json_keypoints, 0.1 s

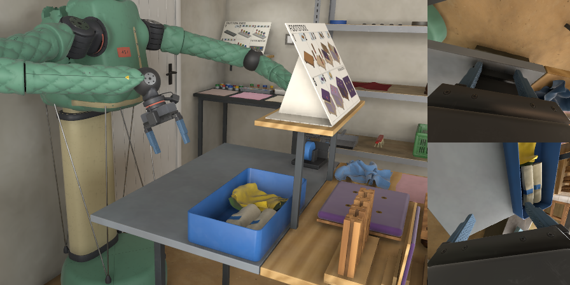R 627 -401 1011, 43 0 -90, 90 0 43, 110. L 903 334 819, 0 -37 -93, 100 -1 0, 70. Base. Camera 1310 -1424 1385, -44 85 -28, 88 47 2
{"right": {"points": [575.7, -400.5, 1119.8, 568.1, -400.5, 983.6, 685.4, -401.1, 1038.8]}, "left": {"points": [903.7, 377.5, 931.1, 948.0, 333.0, 819.4, 858.4, 334.2, 819.4]}, "base": [0.0, 0.0, 0.000]}

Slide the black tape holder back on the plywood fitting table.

{"right": {"points": [575.7, -401.0, 1119.7, 568.1, -400.9, 983.5, 685.4, -401.5, 1038.6]}, "left": {"points": [904.2, 364.4, 931.1, 948.7, 319.4, 819.7, 859.0, 319.9, 819.8]}, "base": [0.0, -0.1, -0.001]}
